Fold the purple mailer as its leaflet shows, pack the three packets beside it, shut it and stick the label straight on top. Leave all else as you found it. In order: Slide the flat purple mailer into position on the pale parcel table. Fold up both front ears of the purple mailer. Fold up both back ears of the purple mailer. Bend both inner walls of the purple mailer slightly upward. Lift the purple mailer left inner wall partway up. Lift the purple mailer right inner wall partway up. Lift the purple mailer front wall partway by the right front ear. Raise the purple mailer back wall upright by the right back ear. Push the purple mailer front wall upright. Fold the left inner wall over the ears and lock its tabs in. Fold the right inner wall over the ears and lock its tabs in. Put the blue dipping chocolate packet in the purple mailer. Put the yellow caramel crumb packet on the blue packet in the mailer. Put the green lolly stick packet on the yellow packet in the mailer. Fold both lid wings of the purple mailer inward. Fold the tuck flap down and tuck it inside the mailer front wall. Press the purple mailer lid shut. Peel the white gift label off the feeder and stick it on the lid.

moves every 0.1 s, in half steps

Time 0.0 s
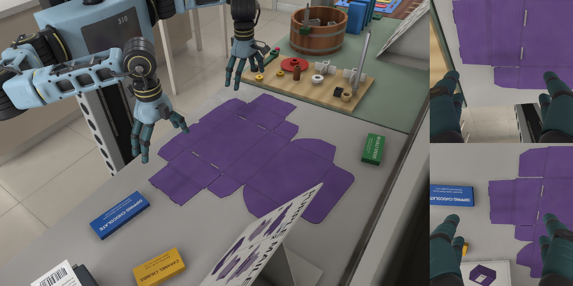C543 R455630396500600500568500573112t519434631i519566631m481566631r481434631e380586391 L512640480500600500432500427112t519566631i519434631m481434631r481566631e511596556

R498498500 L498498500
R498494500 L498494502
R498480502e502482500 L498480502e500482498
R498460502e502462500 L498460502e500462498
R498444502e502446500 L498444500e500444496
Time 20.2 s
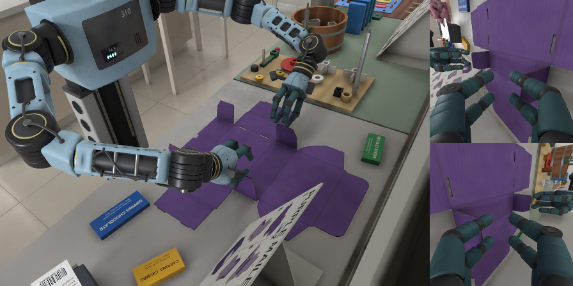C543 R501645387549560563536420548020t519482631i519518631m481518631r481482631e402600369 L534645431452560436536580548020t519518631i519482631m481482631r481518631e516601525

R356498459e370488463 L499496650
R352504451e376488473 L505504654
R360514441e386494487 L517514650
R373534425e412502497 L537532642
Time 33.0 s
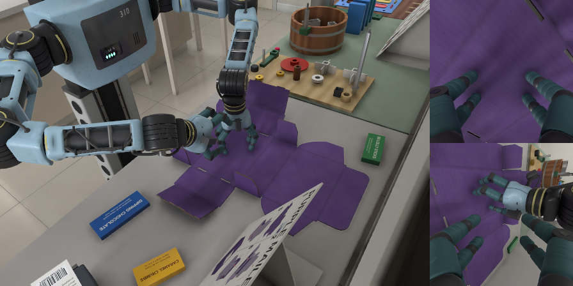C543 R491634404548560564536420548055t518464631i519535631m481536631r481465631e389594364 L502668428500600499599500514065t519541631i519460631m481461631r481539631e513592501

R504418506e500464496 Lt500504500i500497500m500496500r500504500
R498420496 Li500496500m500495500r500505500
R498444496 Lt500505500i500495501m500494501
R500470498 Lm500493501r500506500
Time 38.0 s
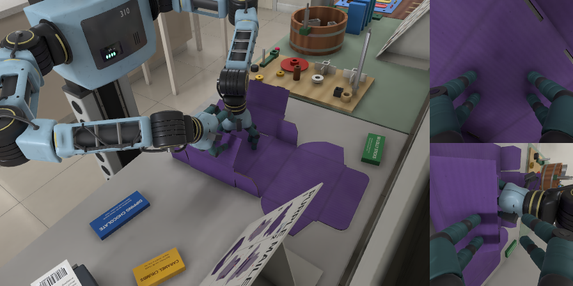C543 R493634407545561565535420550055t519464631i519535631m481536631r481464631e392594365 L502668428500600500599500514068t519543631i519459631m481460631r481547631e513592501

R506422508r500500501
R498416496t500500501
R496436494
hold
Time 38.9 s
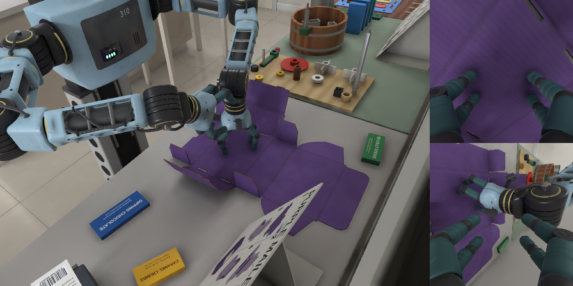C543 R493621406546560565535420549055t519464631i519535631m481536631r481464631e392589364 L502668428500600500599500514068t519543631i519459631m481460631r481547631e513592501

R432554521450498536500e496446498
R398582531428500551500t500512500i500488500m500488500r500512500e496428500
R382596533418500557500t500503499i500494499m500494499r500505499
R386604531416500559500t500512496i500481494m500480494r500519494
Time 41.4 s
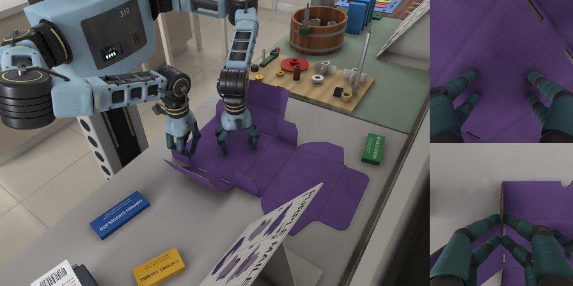C543 R466656413500600500557500582000t519493632i519509632m481506632r481492631e407577370 L502668428500600500599500514068t519543631i519459631m481460631r481547631e513592501

R534494470t500516490i500475485m500477485r500523486
R544496464t500524483i500464472m500465472r500534473
R552502462t500526482i500462469m500463469r500537470
R556510464
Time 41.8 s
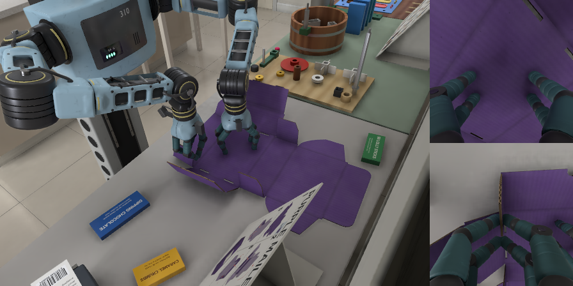C543 R471655408499600501557500582000t519495630i519507631m481504630r481494630e409578370 L502668428500600499599500514072t519546631i519457630m481460631r481547631e513593501

R556520468
R556532472
R550548474e530520518
R546562474
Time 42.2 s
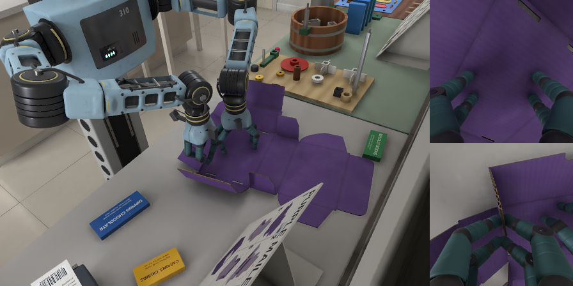C543 R478655404499600501557500582000t519496629i519508630m481504630r481494630e414580373 L502668429500600499599500514078t519550631i519455630m481458631r481548631e513593501

R534566476 Li500498501
R520562480t500521487
hold
Rt501518490
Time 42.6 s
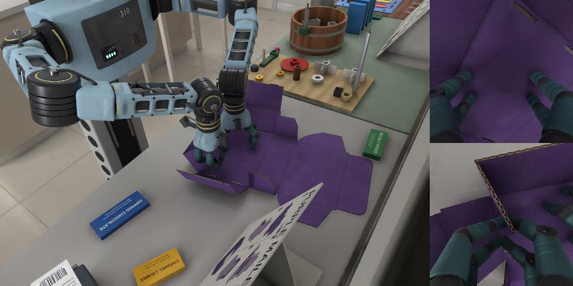C543 R485660402499600502557499582000t517501625i519512631m481504630r481494630e417583375 L502668429500600499599500513080t518547631i519451631m481452631r481546631e513593501

hold
hold
hold
Rt501512494i500461476m500466473r500533474
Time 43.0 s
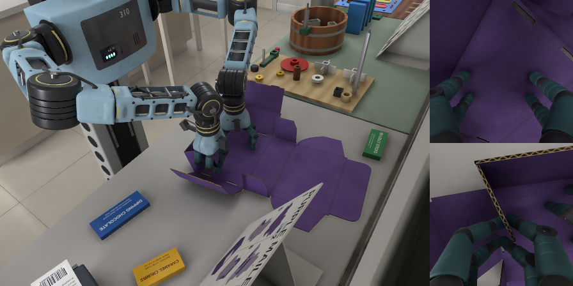C543 R484661401499600502557499582000t517501626i519512631m481504630r481494630e417583375 L502668428501600500599499513081t518546631i519449631m481451631r481544631e513593501

Rt501502501i500474487m500481488r500519489
Rt501471511i500507504m500515505r500486505
R496518498t501448509i500534505m500549505r500452505
Rt501443502i500549502m500558501r500444501
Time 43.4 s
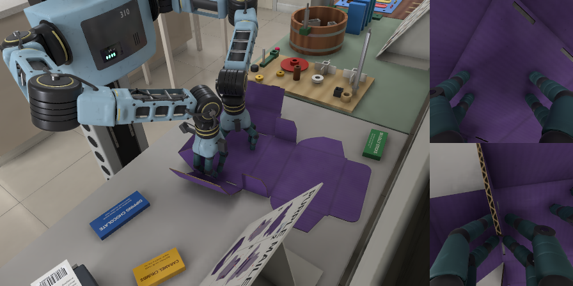C543 R484664401499600501557500582027t517475636i519519635m481518635r481481635e417584375 L502668428501600500599499513081t518546631i519449631m481451631r481544631e513593501

Rt501462496i500545497
Rt501480494i500529494m500526494r500473493
Rr500482494
Rr500487495
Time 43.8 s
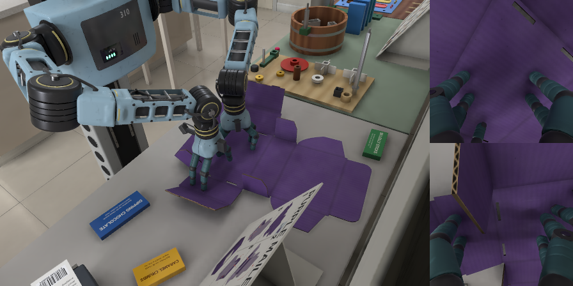C543 R483664401500600500557500582112t518436631i519563632m481564632r481435631e417584375 L502668428501600500599499513081t518546631i519449631m481451631r481544631e513593501

Rt500499500i500501499m500501499r500493497
R508496494t500513501i500489500m500489500r500513501
R518486484i500488500r500516502
R528476474t500511500i500489500m500489500r500515502
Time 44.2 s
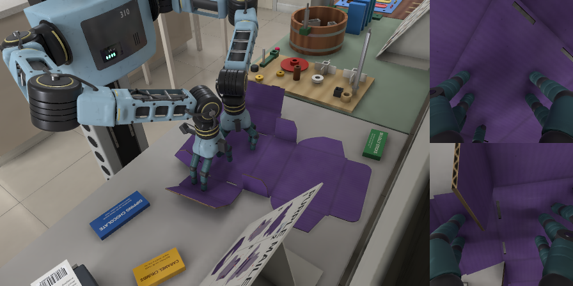C543 R484664400500600500557500582102t518442632i519559632m481560632r481436630e417584375 L502668428501600500599499513081t518546631i519449631m481451631r481544631e513593501

R536470468t500509499i500490499m500490499r500512500
R540472466t500503500i500491500m500491500r500511500
R544478466t500504500i500496500m500497500r500504500
R548484466t500503500i500497500m500496500r500505500
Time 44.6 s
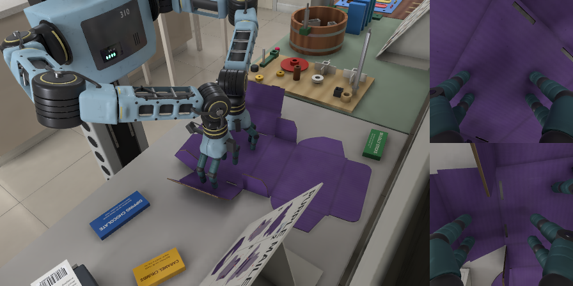C543 R490659395500600500557500582079t518452632i519547631m481548632r481452631e419583377 L502668428501600500599499513081t518546631i519449631m481451631r481544631e513593501

R550488466t500504500i500494500m500494500r500506500
R550492466t500514499i500477498m500477498r500523499
R546492468t500505500i500492500m500493500r500508500
R536496476t500497500i500505500m500505500r500496500
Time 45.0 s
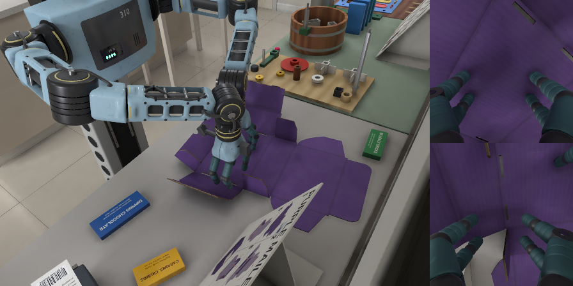C543 R498657389499600501557500582055t518462631i519533631m481534631r481466631e424585381 L502668428501600500599499513081t518546631i519449631m481451631r481544631e513593501

Rt500493500i500512500m500511500
hold
hold
hold
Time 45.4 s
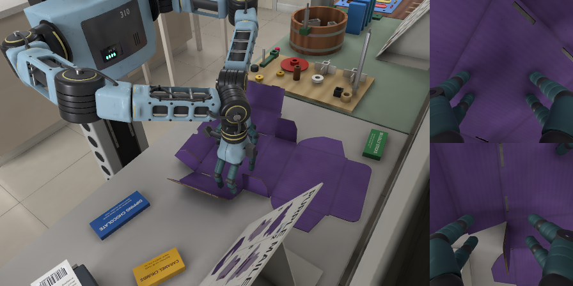C543 R500657387500600500557500582073t518455631i519544631m481544631r481456631e426586383 L502668428501600500599499513081t518546631i519449631m481451631r481545631e513593501

R504500500
R514500496500494500500
R524500494500488500500
R532502492500482500500
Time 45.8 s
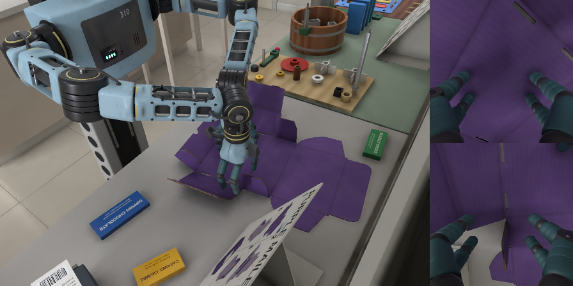C543 R502656387500600500554500584074t518455631i519545631m481545631r481456631e427586384 L502668428501600500599499513081t518546631i519449631m481451630r481545631e513593501

R532502492500482500500
R524502494500486500500
hold
hold
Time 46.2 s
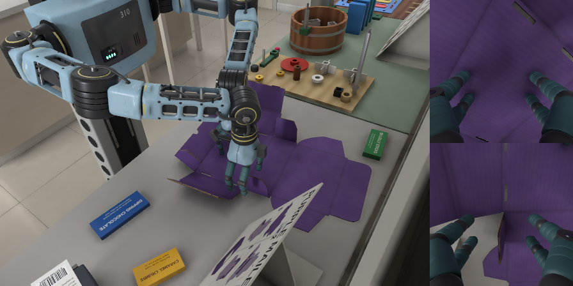C543 R506657386500600501548500588074t518455631i519545631m481545631r481456631e431588388 L502668428501600500599499513081t518546631i519449631m481451630r481545631e513593501

hold
hold
Rt500499500i500501500m500493500r500507500
Rm500485500r500516500
Rm500484499r500517499
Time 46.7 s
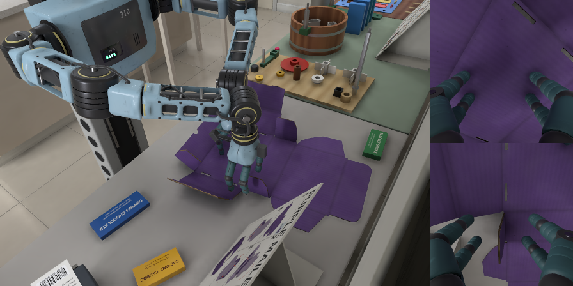C543 R506657386500600500548500588075t518455631i519545631m481539631r481462632e431588389 L502668428501600500599499513081t518546631i519449631m481451630r481545631e513593501

Rm500483498r500517498
Rm500485498r500516497
Rm500486498r500514497
Rm500488498r500513498
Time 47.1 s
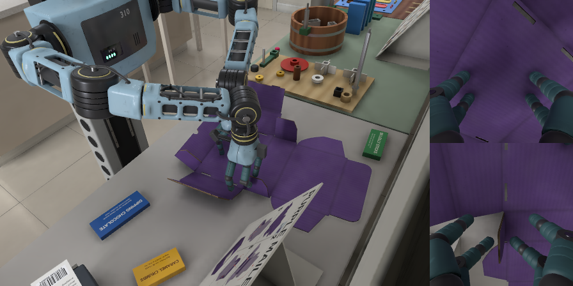C543 R506657386500600500548500588075t518454631i519546631m481518629r481483629e431588388 L502668428501600500599499513081t518546631i519449631m481451630r481545631e513593501

Rm500488498r500511498
Rm500489498r500511498
Rm500489497r500511497
Rm500489497r500511497
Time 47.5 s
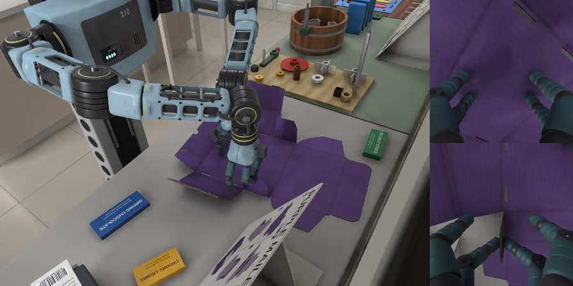C543 R506657386500600500548500588075t518454631i519546631m481508628r481493627e431588388 L502668428501600500599499513081t518546631i519449631m481451630r481545631e513593501

Rm500488496r500512496
hold
Rr500511495
R494500504e494490494
R480494512
R468490522
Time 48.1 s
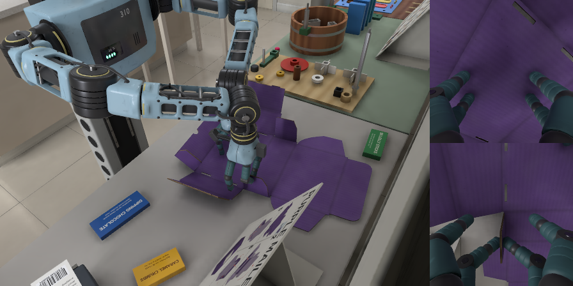C543 R505656386500600500548500588075t518454631i519546631m481508629r481493628e430587387 L502668428501600500599499513081t518546631i519449630m481451630r481545631e513592501

R460490530
R456496534
R454502536
R454508534
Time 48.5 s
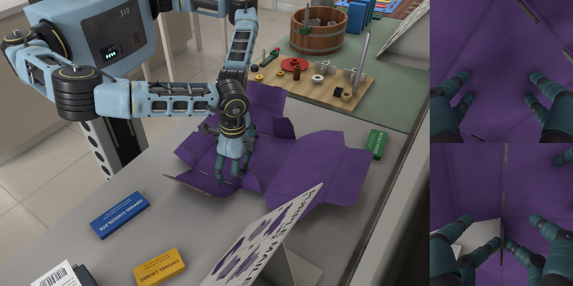C543 R499655391501600500548500588075t518454631i519546631m481508629r481493628e425584381 L502668428501600500599499512081t518546631i519449630m481451631r481543631e513592501

R454514532
R454522528e474496478
R456532526e478498482
R458544522
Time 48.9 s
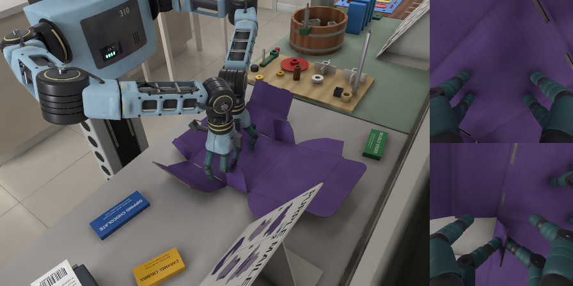C543 R492656395502600499548500588075t518454631i519546631m481508629r481494627e420582377 L502668429501600500599499512082t518547631i519449630m481451631r481540631e513592501

R462554520
R468556514
R476546510
R486530506
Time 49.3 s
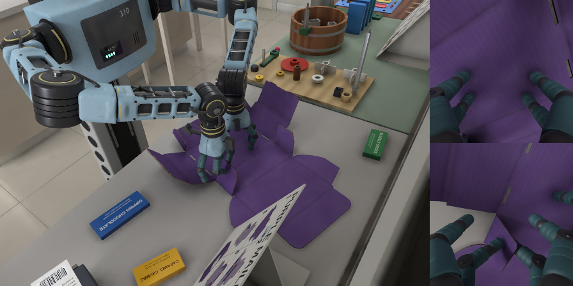C543 R488661397502600499548500588075t518454631i519546631m481512630r481496626e418583376 L502668429501600500599499513081t518547631i519449630m481451631r481539631e513593501

R490524504502498504500
hold
hold
R496514500 L504516500
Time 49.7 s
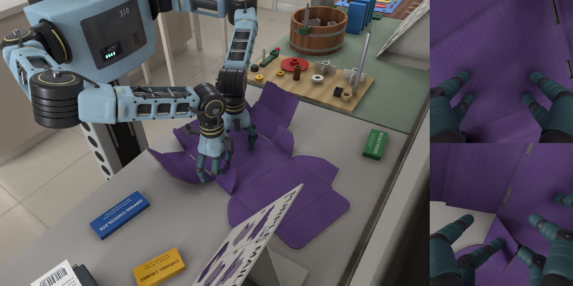C543 R488661398502600499548500588075t518454631i519546631m481512630r481496626e418583376 L502668429501600499599499513081t518547631i519449630m481451631r481539631e513593501

R498506500 L504514500502496502500
R504502498502500504500 L504512498502492502500
R508500498502502504500 L504510498500488502500
R516502494502504502500 L504510498500484502500
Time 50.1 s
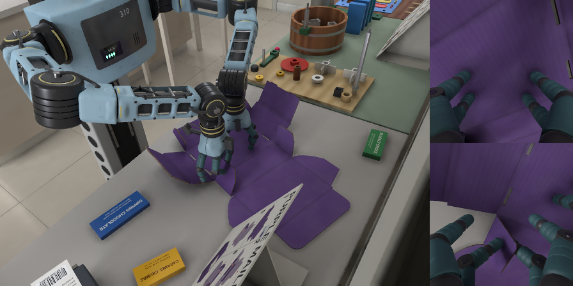C543 R488660397501600499549500587075t518454631i519546631m481511630r481495627e418583376 L502668428500600500599500515081t518547631i519450631m481452631r481539631e513593501

R522502492502506502500 L504510498500482502500
R526504490502506500500 L504510496500480500500
R528504490502506500500 L504510496500478500500
R530504490500508500500 L504510494500476500500
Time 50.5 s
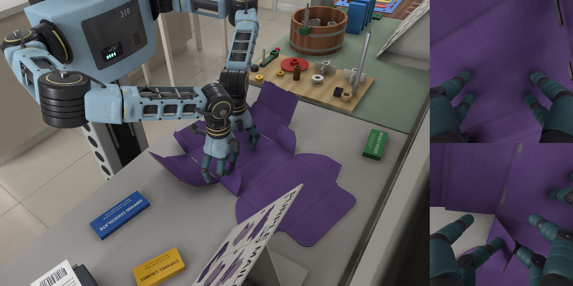C543 R492660396500600500552500586075t518454631i519546631m481511630r481495627e420584378 L503668427500600500597500524079t519548631i519452631m481453631r481543631e513593501

R530504490500508500500 L502512494500476500500
R530504490500508500500 L502510494500478500500
R530504492500508500500 L500510496500478500500
R528502492500508500500 L500510496500478500500
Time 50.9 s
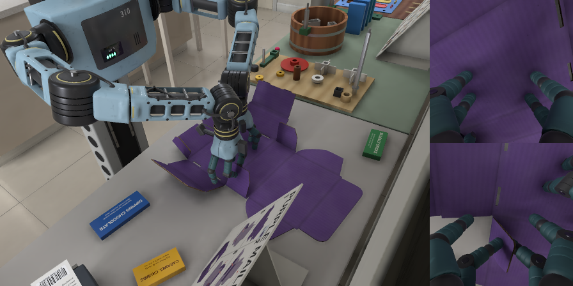C543 R496660395500600500555500584075t518454631i519546631m481510630r481496627e424586381 L503668426500600500594500533079t519548631i519453631m481453631r481544631e512593500

R526502494500508500500 L500510496502478500500
R518502494
hold
L500512502500496500500
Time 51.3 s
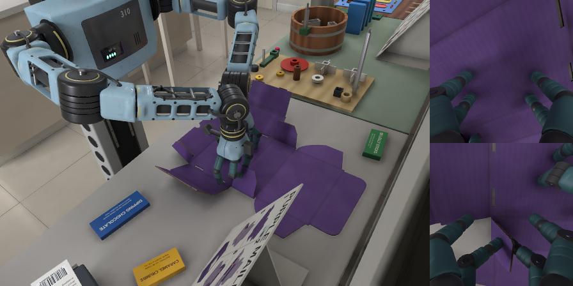C543 R500660394500600500558500581075t518454631i519546631m481510630r481496627e426586383 L503668425500600500590500543078t519548631i519453631m481454631r481544631e512593499

hold
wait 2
L500500500500500500500
hold
hold
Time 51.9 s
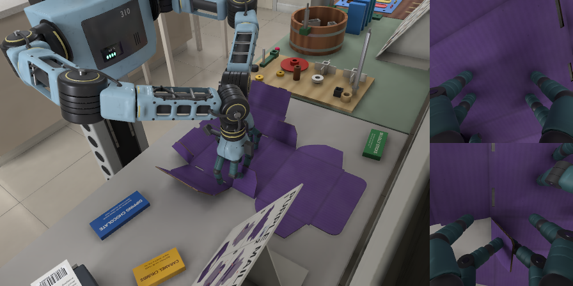C543 R500660394500600500558500581075t518454631i519546631m481510630r481496627e426587383 L504668425500600500590500543078t519547631i519453631m481454631r481545631e512593499

hold
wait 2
L498498500
hold
hold
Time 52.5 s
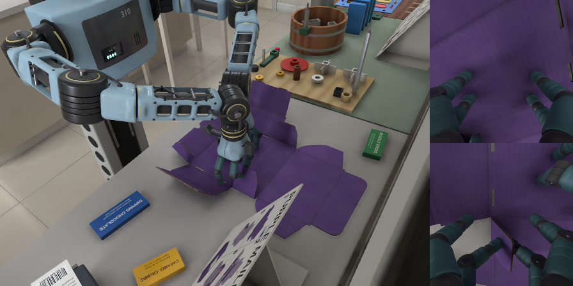C543 R500660393500600500558500581075t518454631i519546631m481510630r481496627e426586383 L504668425500600500590500543078t519547631i519453631m481453631r481546631e512593499

R498502502
Rm500492497r500505498 Lt500501500m500499500r500501500
R498500500m500499500r500501500 Lt500504500i500497500m500496500r500504500
Rt500501500m500499500r500500499 L498498502500502500500t500508500i500492500m500492500r500508500
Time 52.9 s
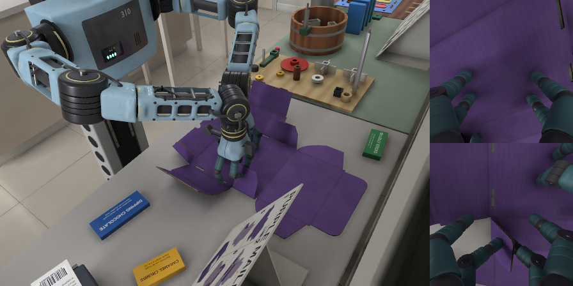C543 R500660393500600500558500581075t518454631i519546631m481511630r481496627e426586383 L504668425500600500590500543080t519549631i519452631m481452631r481547631e512593499

R496498498m500499499r500500499 L498492504500504500500t500508500i500491500m500491500r500510500
R494496498r500501500 L496488506500512500500t500506500m500493500
R494494496500502500500r500501500 L496484504500528500500
R494492494m500514502r500483505 L492486502500548500500
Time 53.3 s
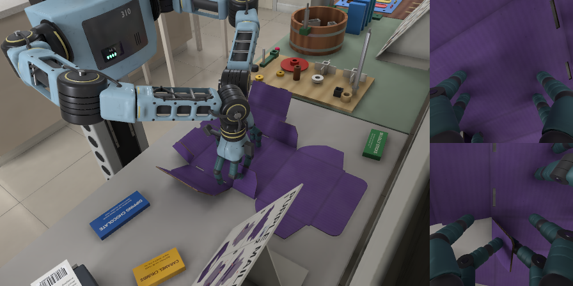C543 R500660393500600500558500581074t518455631i519546631m481512630r481495627e426586383 L503667425500600500592500540096t519557631i519444631m481444631r481556631e512592499

R494490490500504500500m500516502r500480505 L486492500500568500500
R494488484m500513502r500483504 L480496500500582500500
R496486480500504500500m500512501r500486502 L472498498500590500500
R496486478500504500500i500499500m500513500r500484501 L470498498500594500500
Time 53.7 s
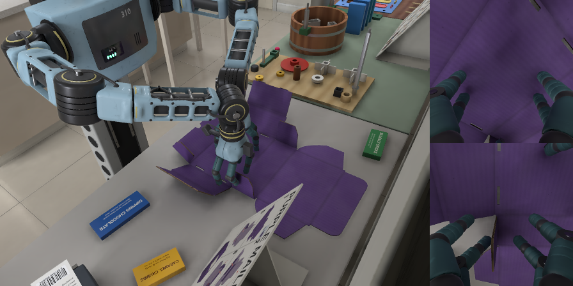C543 R499659391500600500560500580074t518455631i519546631m481526632r481478631e425585382 L502666425500600500600500505098t519557631i519444631m481443631r481557631e512592499

R496488478500504500500m500514499r500484500 L470500498500596500500
R496490482500504500500m500512499r500486499 L476502498500590500500
Rm500509499r500490499 L482506498500576500500
L488512500500558500500
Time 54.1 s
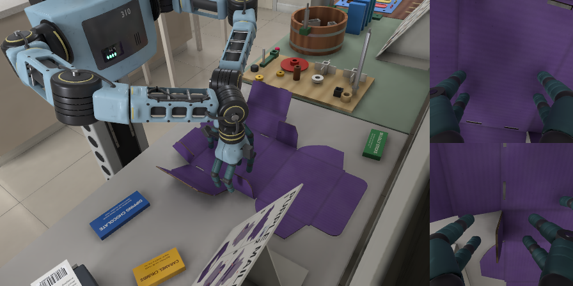C543 R499657388500600500561500579074t518455631i519545631m481540632r481461632e424585381 L497666425500600500589500455098t519557631i519444631m481443631r481557631e511592498

Rr500496499 L494522502
L496528502
Rm500501500r500498500 L498530502
L498524502
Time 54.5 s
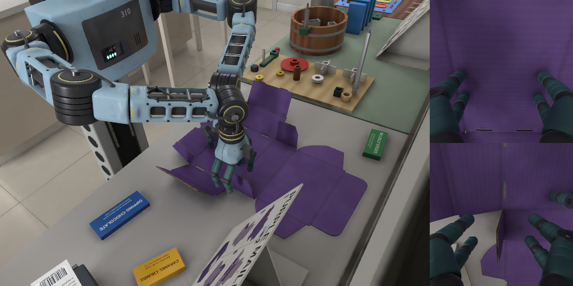C543 R499657387500600500562500579074t518455631i519545631m481544631r481456631e424585381 L496668425500600500579500438098t519557631i519443631m481443631r481557631e511593497

R498500500
L500524502500500500500
Lt500499500i500499500r500499500
Lm500499500
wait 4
R500498498
